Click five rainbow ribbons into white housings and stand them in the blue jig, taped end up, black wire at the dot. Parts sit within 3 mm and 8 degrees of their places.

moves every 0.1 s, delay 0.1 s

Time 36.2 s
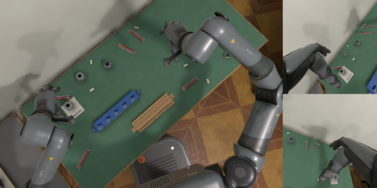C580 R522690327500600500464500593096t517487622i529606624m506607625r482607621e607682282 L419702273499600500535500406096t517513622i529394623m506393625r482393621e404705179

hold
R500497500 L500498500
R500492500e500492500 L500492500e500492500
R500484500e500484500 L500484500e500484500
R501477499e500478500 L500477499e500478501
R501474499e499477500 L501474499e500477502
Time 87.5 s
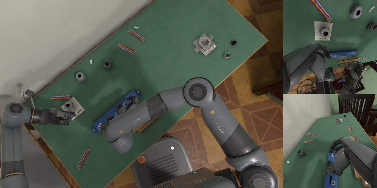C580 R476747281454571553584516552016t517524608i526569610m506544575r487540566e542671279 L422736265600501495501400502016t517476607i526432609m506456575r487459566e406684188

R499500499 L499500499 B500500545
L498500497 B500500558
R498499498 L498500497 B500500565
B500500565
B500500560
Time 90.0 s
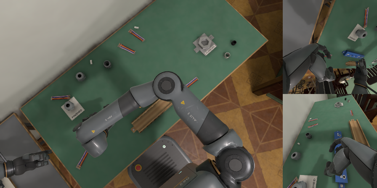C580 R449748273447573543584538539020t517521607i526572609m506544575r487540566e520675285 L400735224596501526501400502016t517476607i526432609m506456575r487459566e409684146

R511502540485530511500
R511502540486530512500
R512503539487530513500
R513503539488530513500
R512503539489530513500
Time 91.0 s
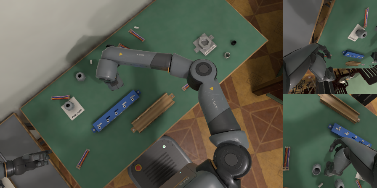C580 R462751317469577556532564430020t517521607i526572609m506544575r487540566e550686297 L400735224596501526501400502016t517476607i526432609m506456575r487459566e409684146

R513502537494531516500
R513503537495531516500
R513503536496530516500
R513503536497530517500
R513503536498531518500
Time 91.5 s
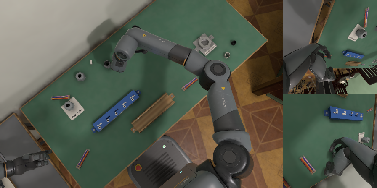C580 R469753337482577561470555422020t517521607i526572609m506544575r487540566e562690298 L400735224596501526501400502016t517476607i526432609m506456575r487459566e409684146

R513503535498531518500
R513503535499530518500
R513503535500530518500
R513503535501530518500
R512503535502529518500
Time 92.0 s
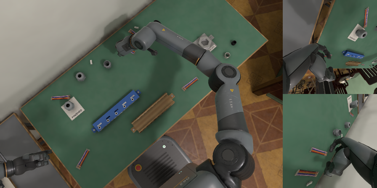C580 R477754357494575565417532455020t517521607i526572609m506544575r487540566e572695296 L400735224596501526501400502016t517476607i526432609m506456575r487459566e409684146

R512503535504529518500
R512503534504530519500
R511504532505528519500e500509497
R510505530505526517500e495515495
R508507524504521513500e492520492
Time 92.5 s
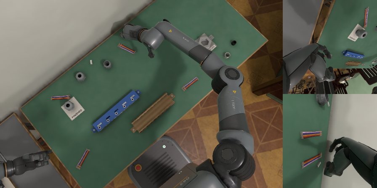C580 R484756376506572569400500509020t517521607i526572609m506544575r487540566e575698295 L400735224596501526501400502016t517476607i526432609m506456575r487459566e409684146

R505507518504515510500e490522490
R503509510503509505500e491519491
R501508504501504502500e494512494
hold
R500501500
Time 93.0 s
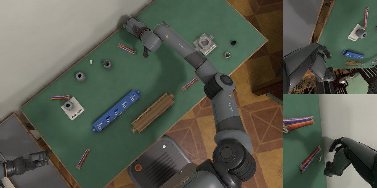C580 R487760385512571569407483533020t517521607i526572609m506544575r487540566e571707291 L400735224596501526501400502016t517476607i526432609m506456575r487459566e409684146

hold
hold
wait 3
R500503499
R500506499501501500500e497508495
R501511499e495513493
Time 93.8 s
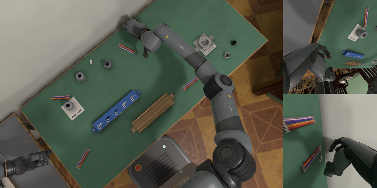C580 R487760385512571569407483533020t517521607i526572609m506544575r487540566e570707290 L400735224596501526501400502016t517476607i526432609m506456575r487459566e409684146

R501513499500501499500e493513492
R501513500e493511493
R500510500
R501508500
R501504500e497505496
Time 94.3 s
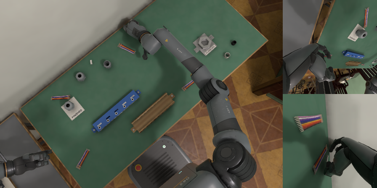C580 R487767385513571570407484534020t517521607i526572609m506544575r487540566e567713287 L400736224596501526501400502016t517476607i526432609m506456575r487459566e409684146

R500502500e498505496
Re499502498
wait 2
Rt501502500i500498500
R500501501t501505500i500495500
hold
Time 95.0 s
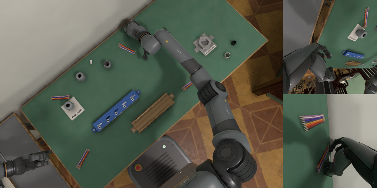C580 R487768385513571570407484534020t517521607i526571609m506544575r487540566e566714286 L400735224596501526501400502016t517476607i526432609m506456575r487459566e409684146

Ri500495500
Ri499495500
hold
Rt500502500i500495500
Rt500503500i500495500
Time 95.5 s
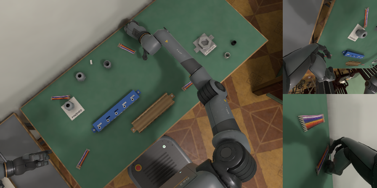C580 R487768385513571570407484534012t517526607i526565609m506544575r487540566e566714286 L400735224596501526501400502016t517476607i526432609m506456575r487459566e409684146

Ri500495500
Rt500503500i500495500
R502502500500501500500t500499500i500499500
R502502501t500501499i500498498m500500499r500500499
R502502501t501503499i500497498m500500497r500500497 L501500501
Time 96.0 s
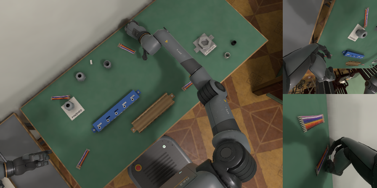C580 R487768385513571570408483534008t517528608i525561609m506544575r487540566e566714286 L400735224596501526501400502016t517476607i526432609m506456575r487459566e409684146

Ri500496498
Rm500500497r500500497
Rm500500497r500500497
R500501500m500500497r500500497 L499500500
Rm500500497r500500497
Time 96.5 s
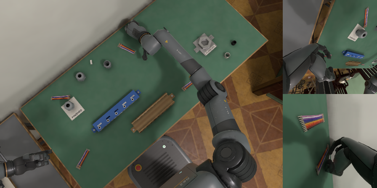C580 R487768385514571570408483535008t517528608i525561609m506544571r487540563e566714286 L400735224596501526501400502016t517476607i526432609m506456575r487459566e409684146

L500500500
Rm500500497r500501498
hold
hold
R501500501 L504499505498499499500
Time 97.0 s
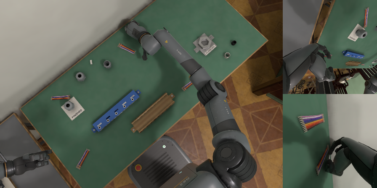C580 R487768385514571570408484535008t517528608i525561609m506544566r487541559e566715286 L400735224596501526501400502016t517476607i526432609m506456575r487459566e409684146

R501499500 L509497512494498498500
R501495500i500496499r500501499 L517496522490497496500
R501490499500499500500t500502499i500497500m500500501r500501500 L525495530486496493500
R500483493500497498500r500500501 L531493537483495491500
R500480484499494495500m500500502r500499502 L535492542480494491500
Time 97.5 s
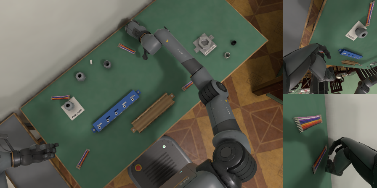C580 R488765384513571570407484534008t517528608i525561609m506544566r487542558e567714286 L408734235595498532492402519016t517476607i526432609m506456575r487459566e408685151

R501476472498489492500r500499502 L538492543480494490500
R501475461497484489500 L539492542480494489500
R501476451496479486500 L540492541480494489500
R501476446496476483500t501503499i500497498 L541492540481494488500e507507532
R500479444496474481500t501504499i500495498 L542492539481494487500e509507532
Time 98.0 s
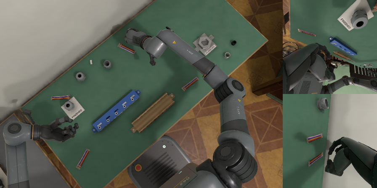C580 R488752365508571570400504507007t517528608i525561610m506544568r487541561e582710287 L429729259590493543469420551016t517476607i526432609m506456575r487459566e410690169

R500481445496472481500t501505498m500500499r500501499 L541492538481495488500
R499483448497471480500m500500498r500501498 L537494534483495489500
R499484450497471480500 L533495528486496490500
R498485452498471480500 L524496519491497492500
R498487454499471480500r500500499 L515497511494498495500
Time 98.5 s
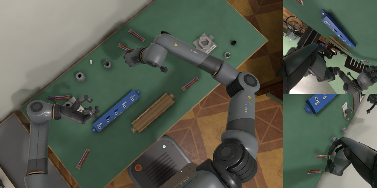C580 R488743336497573569418538457007t517528608i525560610m506544566r487542559e590700290 L449725278584489553450447568016t517476607i526432609m506456575r487459566e416694185

R498489456500471480500 L506499505
R498491458501471480500
R497493460501471481500 L500500500
R496494461502471481500
R496496463503471481500
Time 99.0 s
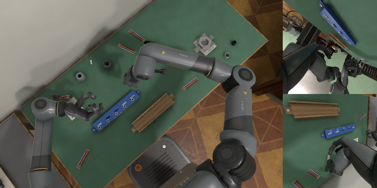C580 R486738313486574566469560426007t517529608i525560610m506544566r487542558e583694294 L451725280583489555448451570016t517476607i526432609m506456575r487459566e417695188

R495497466504471481500
R494499468505471481500
R494501469506471481500
R494503471506471482500
R493504473507472482500
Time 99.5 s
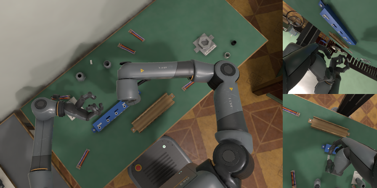C580 R484737295476574563533568434007t517529608i525560610m506544566r487542558e568691298 L451725280583489555448451569016t517476607i526432609m506456575r487459566e417695188

R492506474508472483500e464484502
R491507476508471483500e463471503
R490509478509471483500e460467500
R489511480510472483500e457470495
R488513482510472484500e455474489
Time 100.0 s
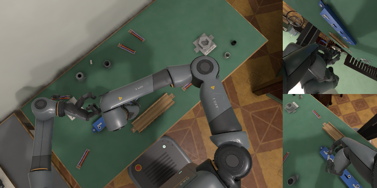C580 R479742282466573560579557477007t517529608i525560610m506544566r487542558e548680298 L451725280583489555448451569016t517476607i526432609m506456575r487459566e417696188

R487515484510472484500e457482485
R484519486511472484500e458492481
R482522488512473485500e459496478
R482524492512475487500e462496476
R483524495510479490500e469501477
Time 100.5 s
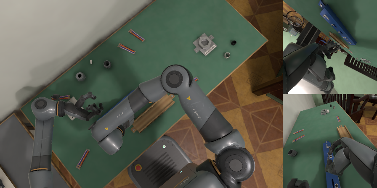C580 R470752274457572555590529532007t517529608i525560610m506544566r487542558e525672289 L451725280583489555448451570016t517476607i526432609m506456575r487459566e417696188

R487522497507485493500
R493519498504491495500
R497513499t501504499
R499508500500499500500t501503499r500500501
Rm500500501r500500502
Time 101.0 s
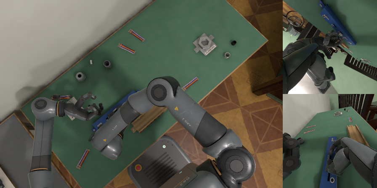C580 R465762273453571553584516552007t517528608i525560610m506544566r487542558e515674281 L451725280583489555448451569016t517476607i526432609m506456575r487459566e417695188

Ri500496498m500500502r500499502
Rr500499502
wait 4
R502500499
R503501499499501500500
R503502499
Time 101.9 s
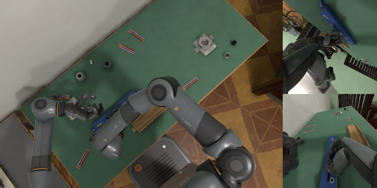C580 R465762273453571553584517552007t517528608i525560610m506544568r487541561e515675281 L451725280583489555448451569016t517476607i526432609m506456575r487459566e417695188

R503501499499501500500
hold
hold
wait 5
R500501500500500501500
hold
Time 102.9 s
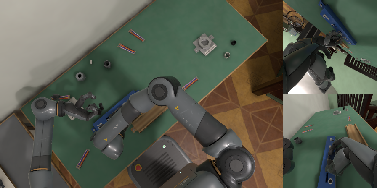C580 R466763272454571552584518551007t517528608i525560610m506544568r487541561e515675281 L451725280583489555448451569016t517476607i526432609m506456575r487459566e417695188

R500502500
R500503500
hold
R500501500
R500501500
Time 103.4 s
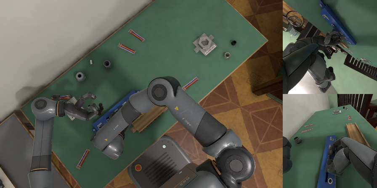C580 R466764272453571552584518551007t517528608i525560610m506544568r487541561e515676281 L451725280583489555448451569016t517476607i526432609m506456575r487459566e417695188

hold
hold
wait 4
Rt501502500i500498499
Rt501500500i500499500
Rt500499500i500501500
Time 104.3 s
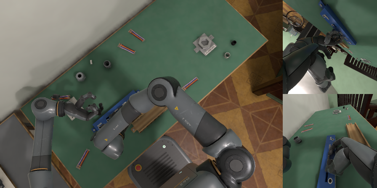C580 R466764272453571552584518551007t517528608i525560610m506544568r487541561e515676281 L451725280583489555448451569016t517476607i526432609m506456575r487459566e417695188

Rt499498500i500502500
Rt499497500i500503500
Rt500494501i501509500m500500503r500500502
Rt501497499i501507499m500500505r500499504
Rm500500505r500499505
